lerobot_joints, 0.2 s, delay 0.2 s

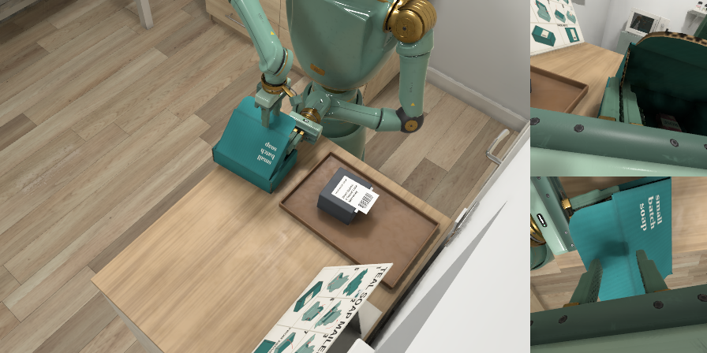R joints 126 -7 -120 77 -79 78 -47, 494 67 988, 6 1 -100, 99 9 6, 46. L joints 18 25 -55 116 -43 -81 106, 500 138 904, 99 15 2, 15 -99 6, 2. Torso joints 288. Base. Camera 1219 616 2061, -43 -34 -84, -64 77 2
{"right_j1.pos": 125.8, "right_j2.pos": -6.7, "right_j3.pos": -120.3, "right_j4.pos": 76.6, "right_j5.pos": -79.4, "right_j6.pos": 77.9, "right_j7.pos": -47.4, "right_grip.pos": 42, "left_j1.pos": 18.0, "left_j2.pos": 24.8, "left_j3.pos": -54.7, "left_j4.pos": 116.1, "left_j5.pos": -42.6, "left_j6.pos": -80.6, "left_j7.pos": 106.3, "left_grip.pos": 2, "t1.pos": 287.7, "forward.pos": 0.0, "left.pos": 0.0, "turn_left.pos": 0.0}

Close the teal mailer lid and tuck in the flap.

{"right_j1.pos": 126.5, "right_j2.pos": -6.9, "right_j3.pos": -123.4, "right_j4.pos": 86.4, "right_j5.pos": -88.2, "right_j6.pos": 65.6, "right_j7.pos": -30.2, "right_grip.pos": 42, "left_j1.pos": 18.0, "left_j2.pos": 24.7, "left_j3.pos": -54.4, "left_j4.pos": 116.6, "left_j5.pos": -41.6, "left_j6.pos": -80.7, "left_j7.pos": 105.6, "left_grip.pos": 0, "t1.pos": 287.6, "forward.pos": 0.0, "left.pos": -0.1, "turn_left.pos": 0.0}
